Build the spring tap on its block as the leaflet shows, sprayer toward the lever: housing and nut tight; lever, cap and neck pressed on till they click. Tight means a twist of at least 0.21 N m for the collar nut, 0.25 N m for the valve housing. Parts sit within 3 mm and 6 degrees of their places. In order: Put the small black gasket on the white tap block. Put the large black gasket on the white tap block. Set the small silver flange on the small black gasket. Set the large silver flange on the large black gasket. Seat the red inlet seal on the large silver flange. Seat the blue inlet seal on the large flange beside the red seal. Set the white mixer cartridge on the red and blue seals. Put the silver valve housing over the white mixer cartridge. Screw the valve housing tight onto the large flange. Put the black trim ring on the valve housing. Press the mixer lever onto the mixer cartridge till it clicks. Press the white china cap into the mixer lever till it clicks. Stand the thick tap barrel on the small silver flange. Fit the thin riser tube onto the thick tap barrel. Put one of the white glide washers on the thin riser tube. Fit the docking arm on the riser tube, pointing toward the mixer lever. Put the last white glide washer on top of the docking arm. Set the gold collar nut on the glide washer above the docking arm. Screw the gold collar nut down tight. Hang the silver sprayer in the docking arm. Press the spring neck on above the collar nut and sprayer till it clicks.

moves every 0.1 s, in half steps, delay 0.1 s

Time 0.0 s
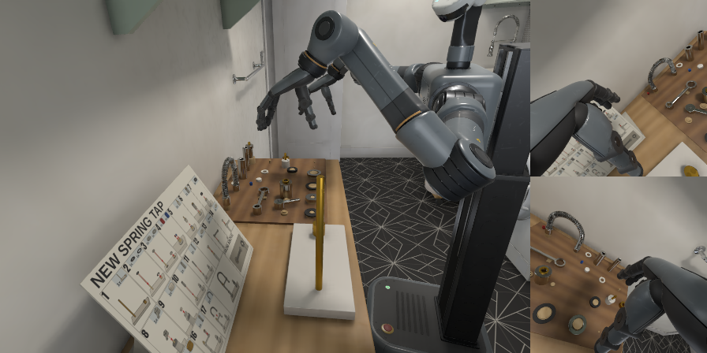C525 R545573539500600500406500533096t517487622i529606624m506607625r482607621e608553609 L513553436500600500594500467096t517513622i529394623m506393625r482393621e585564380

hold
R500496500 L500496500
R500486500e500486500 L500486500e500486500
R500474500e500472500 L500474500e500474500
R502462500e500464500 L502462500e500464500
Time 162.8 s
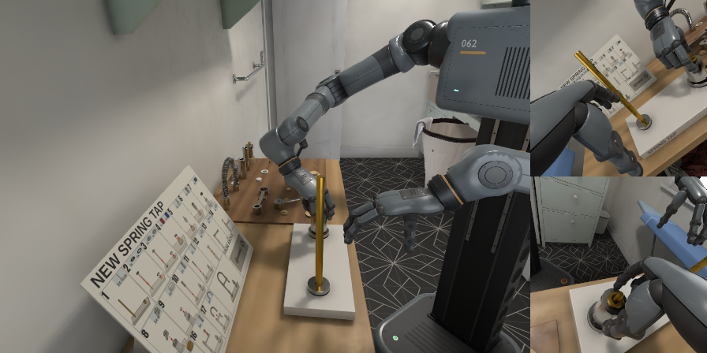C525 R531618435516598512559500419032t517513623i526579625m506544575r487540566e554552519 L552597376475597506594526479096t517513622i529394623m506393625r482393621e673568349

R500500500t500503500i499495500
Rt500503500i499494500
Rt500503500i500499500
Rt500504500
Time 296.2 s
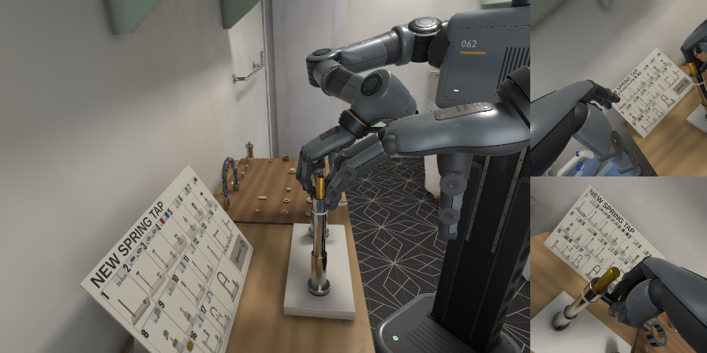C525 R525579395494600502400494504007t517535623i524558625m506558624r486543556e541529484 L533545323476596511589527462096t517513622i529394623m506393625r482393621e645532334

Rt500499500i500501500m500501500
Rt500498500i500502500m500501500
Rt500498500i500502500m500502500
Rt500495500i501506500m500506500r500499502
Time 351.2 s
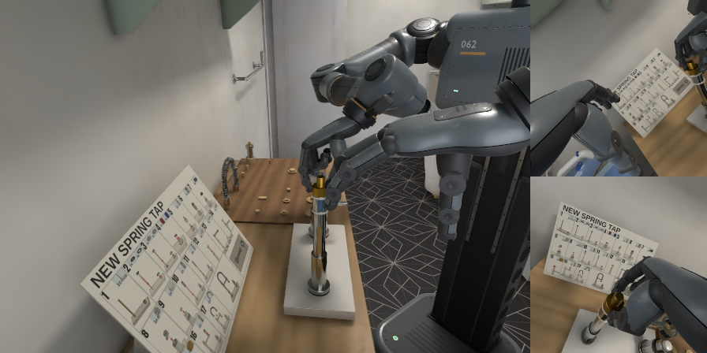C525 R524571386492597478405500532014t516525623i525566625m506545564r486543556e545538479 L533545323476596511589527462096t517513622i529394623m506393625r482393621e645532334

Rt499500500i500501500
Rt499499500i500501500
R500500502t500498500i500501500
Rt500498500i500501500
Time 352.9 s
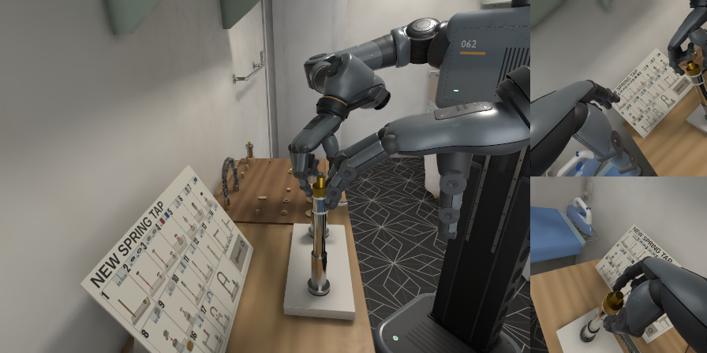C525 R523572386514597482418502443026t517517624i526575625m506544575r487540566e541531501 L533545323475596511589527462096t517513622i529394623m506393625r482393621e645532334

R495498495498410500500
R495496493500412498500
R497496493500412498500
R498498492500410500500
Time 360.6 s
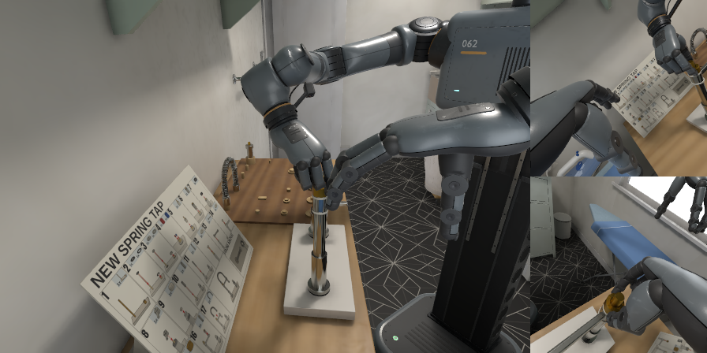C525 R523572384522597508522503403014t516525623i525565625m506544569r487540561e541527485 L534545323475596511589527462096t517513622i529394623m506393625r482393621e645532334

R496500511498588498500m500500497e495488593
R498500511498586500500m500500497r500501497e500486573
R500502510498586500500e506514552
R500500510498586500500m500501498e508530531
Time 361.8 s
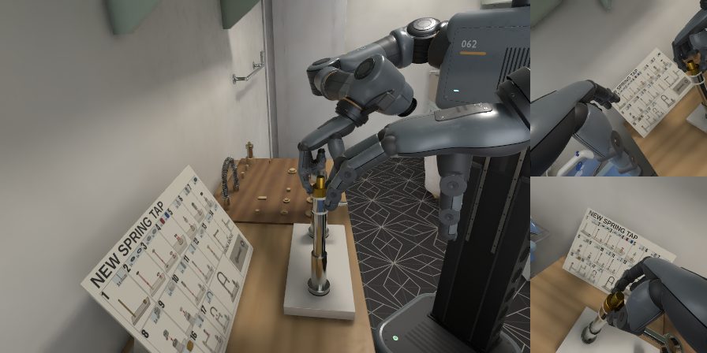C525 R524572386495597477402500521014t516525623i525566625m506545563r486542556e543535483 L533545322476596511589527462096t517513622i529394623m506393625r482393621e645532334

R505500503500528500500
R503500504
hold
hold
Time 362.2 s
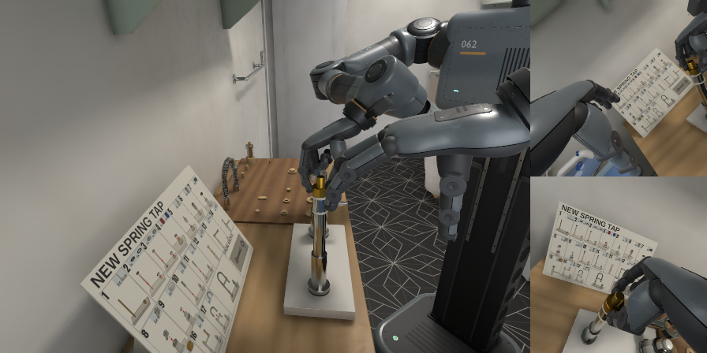C525 R524572386492597478406500534014t516525623i525566625m506545563r486542556e544536479 L533545323476596511589527462096t517513622i529394623m506393625r482393621e645532334

Rt504519495i498479493
Rt501506499i499493498
Rt500499500i500501500
Rt500499500i500501500
Rt500498500i500501500
R500500502500500500500t500498500i500501500
Rt500495500i500505500m500499502r500499502
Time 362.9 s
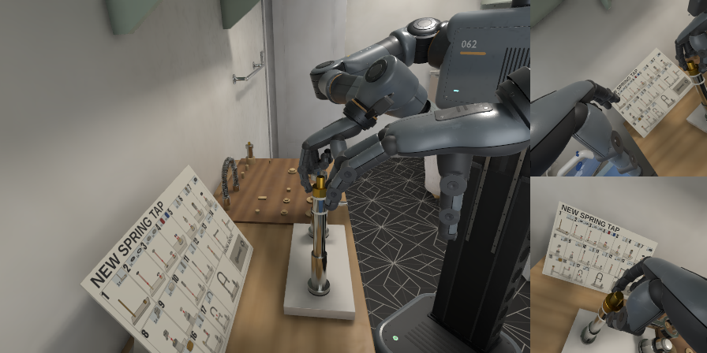C525 R525572386492597478406499533018t516523623i525569625m506545563r486542556e544537479 L533545323476596511589527462096t517513622i529394623m506393625r482393621e645532334

Rt500494500i501508499m500499506r500499505
Ri501506499r500499505
Rm500500506r500499505
R500500500500496500500t501499500m500500506r500499505
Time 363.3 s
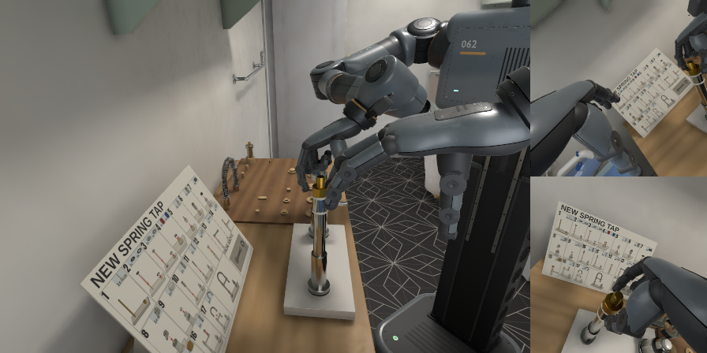C525 R525572386491597478406499534026t516517623i526575625m506544568r487541561e544537479 L533545323476596511589527462096t517513622i529394623m506393625r482393621e645532334

R500500500500480500500t501500500m500500505r500499505
R498500500500460500500m500500504
R494498503500436500500e487480568
R492498502500418500500
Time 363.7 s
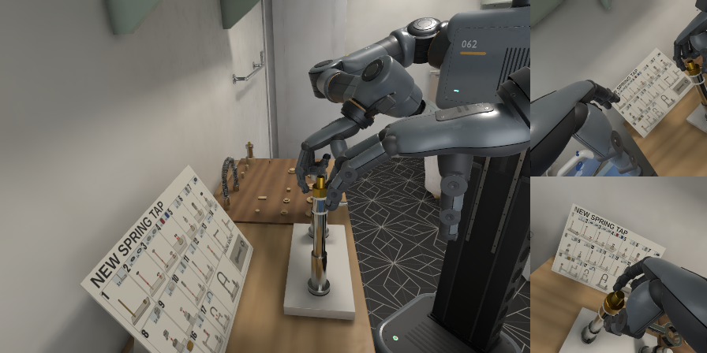C525 R525572386497597477401500512027t517517623i526576624m506544574r487540566e542534487 L533545323475596511589527462096t517513622i529394623m506393625r482393621e645532334

R492498502500408500500
R494500499500406498500
R493498497500406498500e497470549
R493498495498406498500
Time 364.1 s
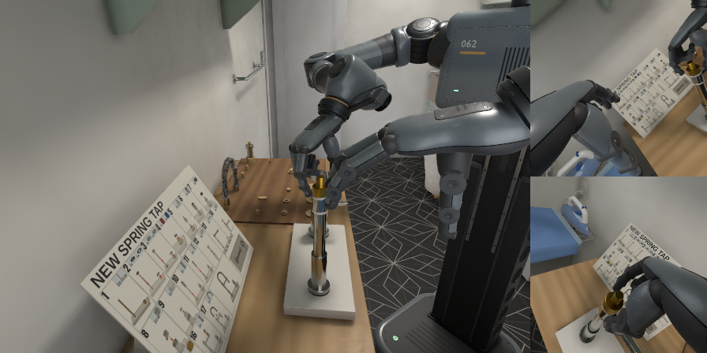C525 R524572386513598482416502446027t517517623i526576624m506544575r487540566e541529501 L533545323475596511589527462096t517513622i529394623m506393625r482393621e645532334

R495498493498412500500
R495496493498414500500
R497498494500414498500
R498496492500414498500
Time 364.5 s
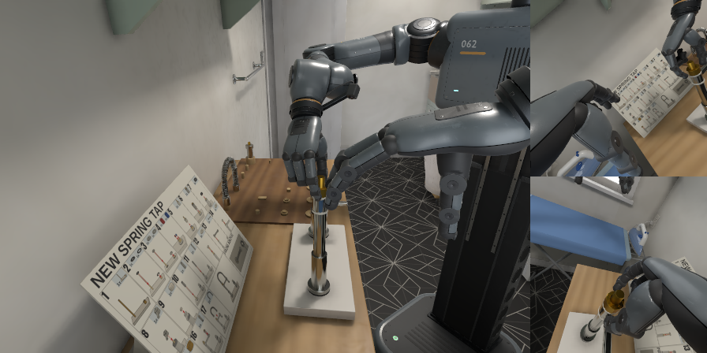C525 R523572385522597495468502405027t517517623i526576624m506544575r487540566e540525498 L533545323475596511589527462096t517513622i529394623m506393625r482393621e645532334

R500498492500412498500
R502498491500408500500
R503498493500420500500
R503498495500442500500t500501500
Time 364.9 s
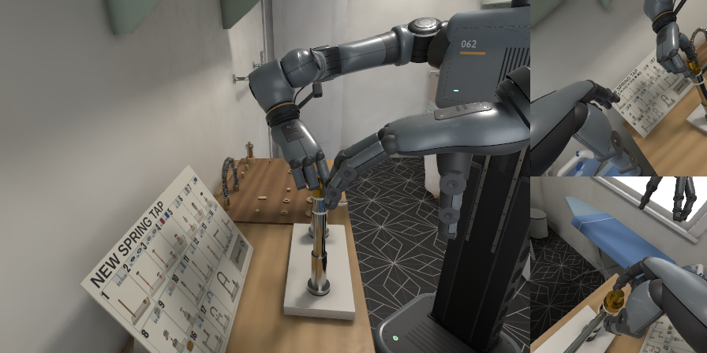C525 R523572384522597510534502406027t517517623i526576624m506544575r487540566e541526479 L533545323476596511589527462096t517513622i529394623m506393625r482393621e645532334

R504498497500466500500t500505500i500496500
R502500502500486500500
hold
Rt500503500i500496500
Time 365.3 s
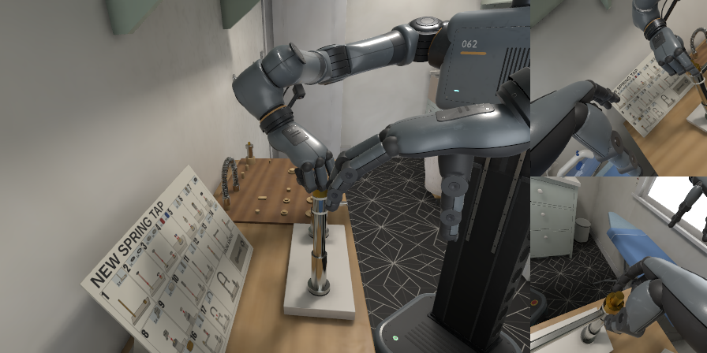C525 R523572384519597514554501416021t517521623i526572624m506544575r487540566e543526473 L534545323475596511589527462096t517513622i529394623m506393625r482393621e645532334

Rt500503500
Rt500503500i500497500
Rt500503500i500502500
Rt500503500
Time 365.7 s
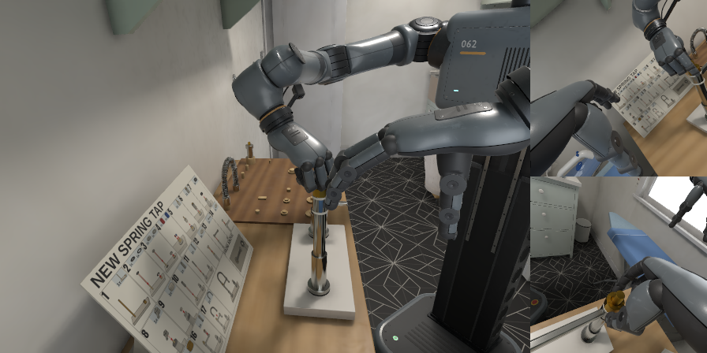C525 R523572384519597514554502416017t517524623i526570625m506544575r487540566e543526473 L533545323475596511589527462096t517513622i529394623m506393625r482393621e645532334

Rt500501500i500499500
Rt500510498i499488498m500500498r500500499
Rt501519494i498479494m500500497r500500497
Rt502524492i498475491
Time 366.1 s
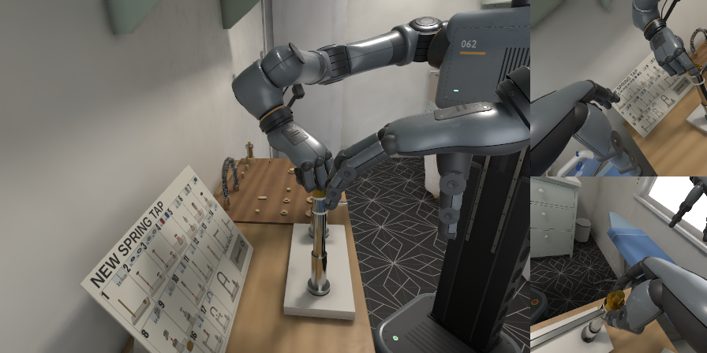C525 R523572384519597514554502416014t517526623i526570625m506544574r487540566e543526473 L533545323476596511589527462096t517513622i529394623m506393625r482393621e645532334

R500498500500514500500i498477492m500500497r500500497
R498498502500534500500t504524493i498476492m500500497r500500497
R497498505500558500500t505524492m500500497e484500576
R495500505500580500500m500500497r500500497
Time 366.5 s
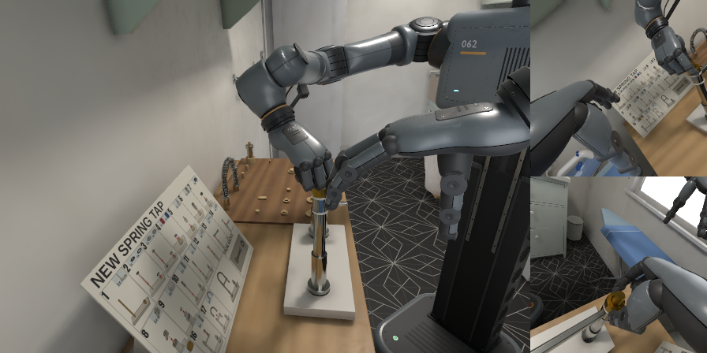C525 R523572384521597511538502407012t514528623i525568624m506544570r487540562e541526482 L533545323475596511589527462096t517513622i529394623m506393625r482393621e645532334

R495500507498588500500t507523492m500500497r500500497
R497500507498588500500
R499500506498586500500i498476491m500500497r500501498e504500564
R499500506498584500500e506518542
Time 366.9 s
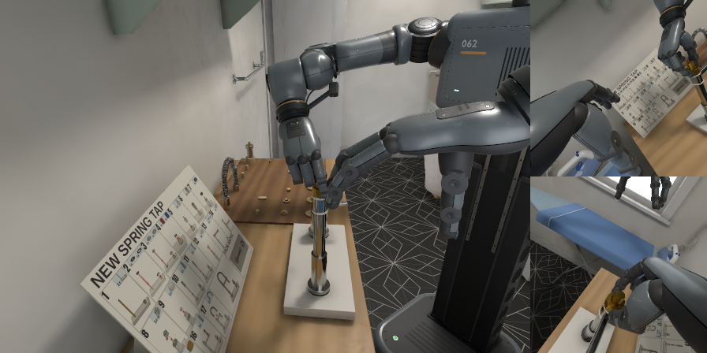C525 R523572385522597496473502404012t515528623i525568625m506544567r487540559e540525500 L534545323475596511589527462096t517513622i529394623m506393625r482393621e645532334

R501500506500586500500
R503500506500590500500m500501498r500501499
R503500506498590500500
R503500506498592500500
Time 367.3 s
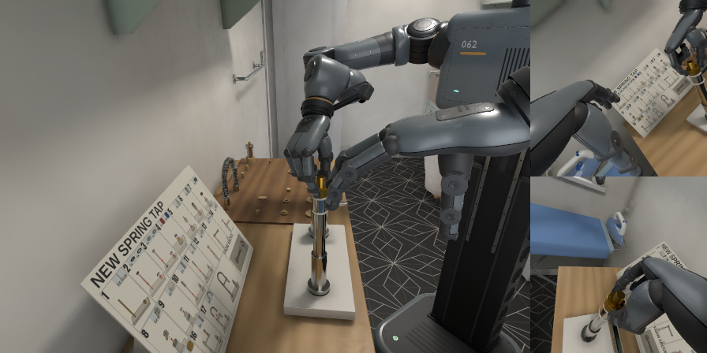C525 R524572386514597483420501441012t515528623i525568625m506545564r487542558e541531501 L534545323475596511589527462096t517513622i529394623m506393625r482393621e645532334

R505500503500592500500r500501499
R504500501500592500500e504512424
R504500501500582500500
R504500501500564502500
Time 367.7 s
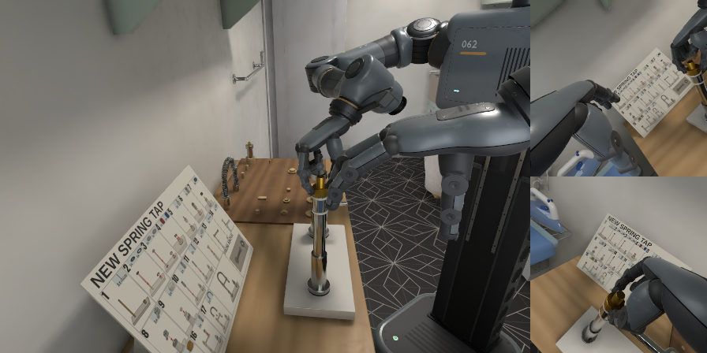C525 R524572386499597476400500506013t515527623i525567625m506545564r486543557e542535486 L534545323475596511589527462096t517513622i529394623m506393625r482393621e645532334

R503500504502542502500t507522493i498479492e508502456
R501498504502518500500t507518495i499482494
hold
R499500504500500500500t506521494i498480493
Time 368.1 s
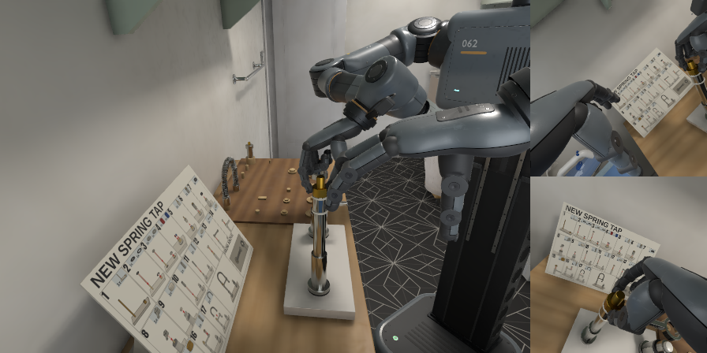C525 R525572386492597478405499531013t516527623i525568625m506545564r486543557e543535480 L533545322476596511589527462096t517513622i529394623m506393625r482393621e645532334

Rt505524493i498478492
Rt503514496i499487496
Rt500501500i500499500
Rt500499500i500501500
Rt500499500i500502500
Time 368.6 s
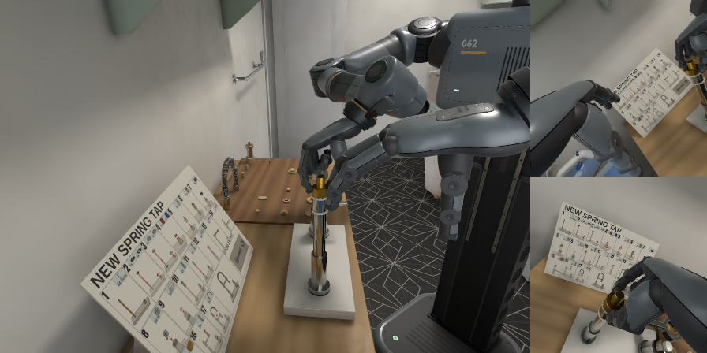C525 R525572386492597478405499531016t517525624i525568625m506545564r486543557e543535480 L533545323475596511589527462096t517513622i529394623m506393625r482393621e645532334

Rt500499500i500502500
R500500500t500498500i500503500
Rt500493500i501506500m500499504r500499503
Rt500492500i500505500m500499507r500498506
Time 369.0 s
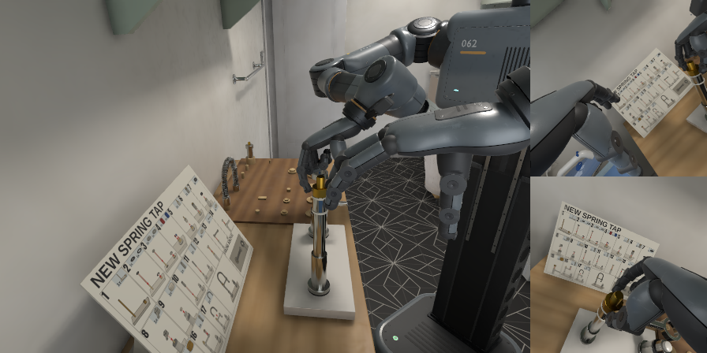C525 R524572386492597478405499531020t517522624i526572625m506545564r486542557e543535480 L533545323475596511589527462096t517513622i529394623m506393625r482393621e645532334

Rt500495500m500498507r500497507
Rm500500507r500499506
R500498500500492500500r500500504
R498500500500474500500t500501500m500501503r500500503
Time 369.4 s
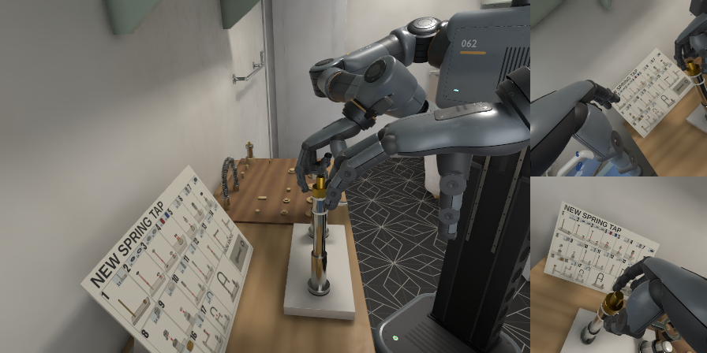C525 R524572386493597478404499529027t517517624i526575625m506544573r487540565e543535480 L533545323475596511589527462096t517513622i529394623m506393625r482393621e645532334

R496500501500450500500m500500502r500500502
R494500501500428498500
R494498501500414498500e491478581
R494498501500410500500
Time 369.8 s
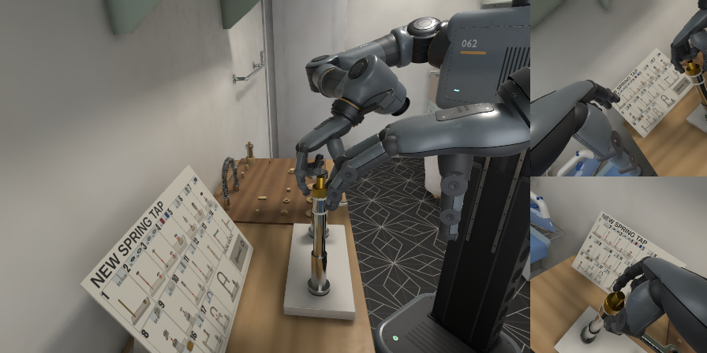C525 R524572386505597478402501479026t517518624i526575625m506544575r487540567e541532494 L533545323475596511589527462096t517513622i529394623m506393625r482393621e645532334

R494500499498408500500
R495500495498408498500e498470541
R495498495500412498500
R493496495498414500500
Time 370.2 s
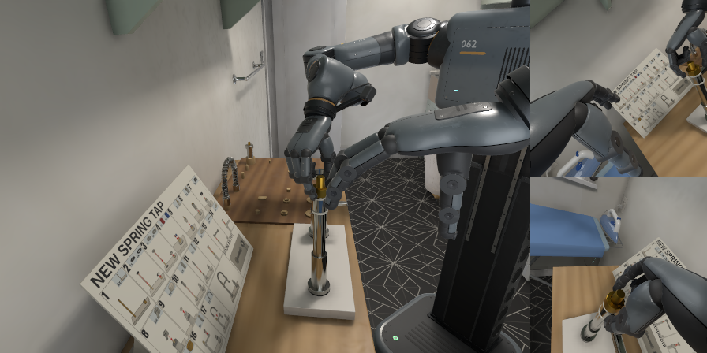C525 R523573386519597488439502421026t517518624i526575625m506544575r487540567e541526502 L533545323475596511589527462096t517513622i529394623m506393625r482393621e645532334

R495496493498416498500
R497498493500414498500
R500496492500412500500
R502498491500410500500
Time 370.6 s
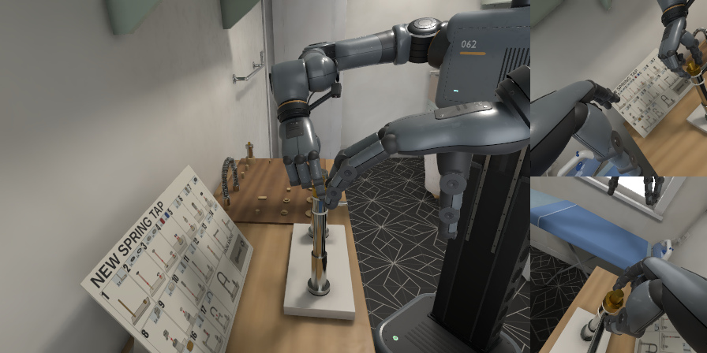C525 R522573385523597502499502400026t517518624i526575625m506544575r487540567e540525493 L533545323475596511589527462096t517513622i529394623m506393625r482393621e645532334

R502498491500414498500
R503498493500430498500
R503498495500450500500t500503500i500497500
R504498499500474502500t500505500i500495500
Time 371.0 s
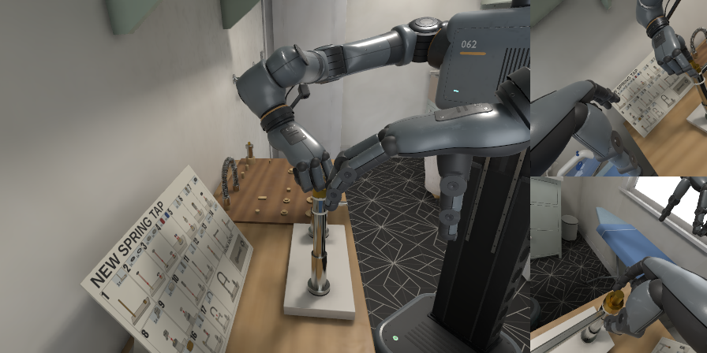C525 R523572384520597513550501414025t517518624i526575625m506544575r487540567e542525474 L533545323476596511589527462096t517513622i529394623m506393625r482393621e645532334

hold
Rt500504500i500495500
Rt500504500i500496500
Rt500504500i500495500
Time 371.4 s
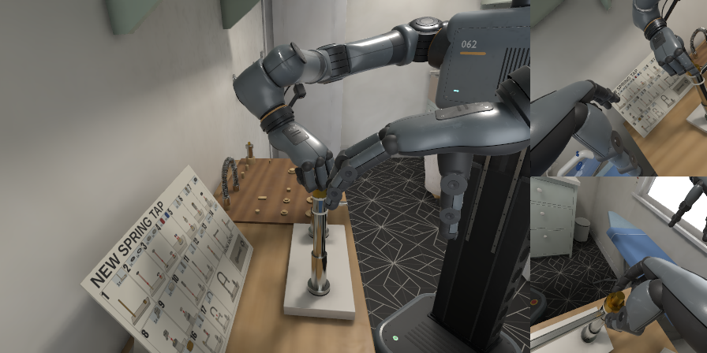C525 R523572384519597514553502415017t517523624i526569625m506544575r487540567e543525473 L533545323475596511589527462096t517513622i529394623m506393625r482393621e645532334

Rt500504500i500501500
Rt500499500i500499500
Rt501514497i499485496m500500498r500500499
Rt503526491i498473490m500500497r500500497
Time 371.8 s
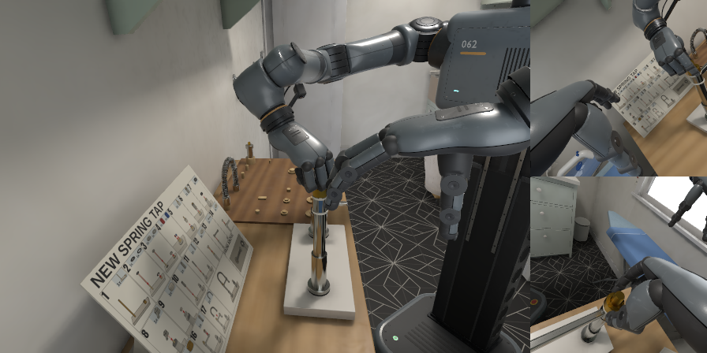C525 R523572384519597514553502415015t517525624i525568625m506544575r487540566e543525473 L533545323475596511589527462096t517513622i529394623m506393625r482393621e645532334

R498502500500502500500
R498500500500516500500t503526491i498473489m500500497r500500497
R496500503500532500500t504527491i498472489m500500497r500500497
R495500505500552500500t505531489i497469487m500500497r500500497e487500570
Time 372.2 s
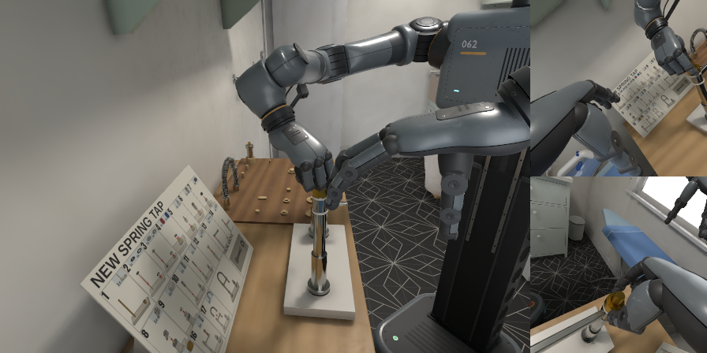C525 R523572384520597512542502409012t514527623i525567625m506544571r487540563e542526478 L534545323475596511589527462096t517513622i529394623m506393625r482393621e645532334

R495500505500566500500t507534487i497466484m500500497r500500497
R495502505498570500500t507535486i497465483m500500497r500500497
R495502507498572500500t508535486m500500497
R495502507498572500500m500500497r500501497
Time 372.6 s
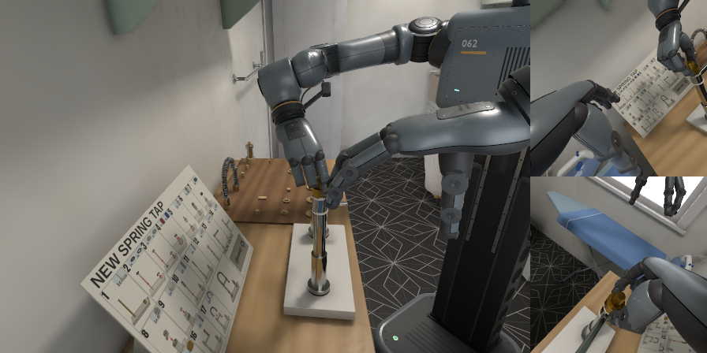C525 R523572385523597500492502400011t513528623i525567625m506544567r487540559e540525495 L534545323475596511589527462096t517513622i529394623m506393625r482393621e645532334

R495502507500572500500
R497502507500572498500t510534485m500501498
R497502507498572500500m500501498r500501499
R499500506498572500500
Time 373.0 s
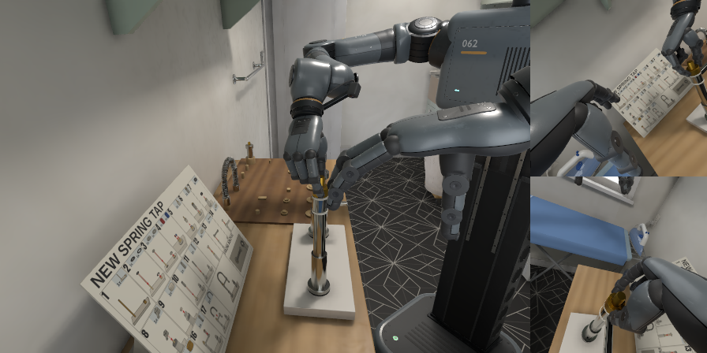C525 R523572385519597488442502419011t513528623i525567625m506545564r487542557e540524502 L534545323475596511589527462096t517513622i529394623m506393625r482393621e645532334

R499500506498572500500e501512496
R501500506498572500500
R501500506500572502500
R503500506500570502500t511534486r500501500
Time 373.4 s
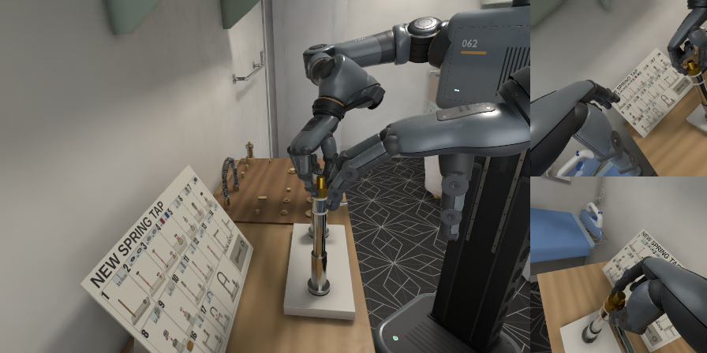C525 R524572385510597479408501461012t513528623i525567625m506545563r487542557e541528498 L534545323475596511589527462096t517513622i529394623m506393625r482393621e645532334

R503500506500572500500e502516445
R503500506500572500500
R503500506500568500500
R503500506500556500500e507508444
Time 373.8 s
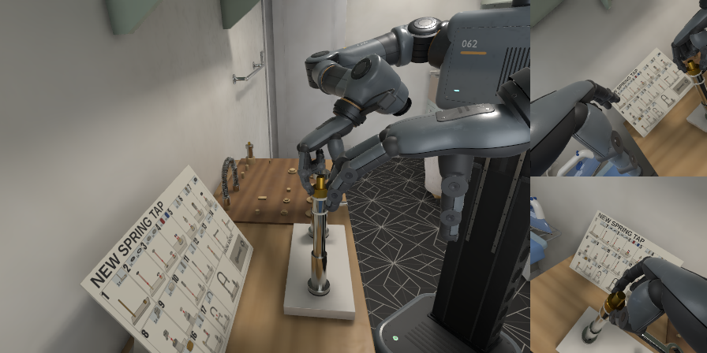C525 R524572385497597476401500513012t512528623i525566625m506545563r486543557e542532486 L534545322475596511589527462096t517513622i529394623m506393625r482393621e645532334

R503500506502540502500
R501500506502522502500t514534486i497465482
hold
hold
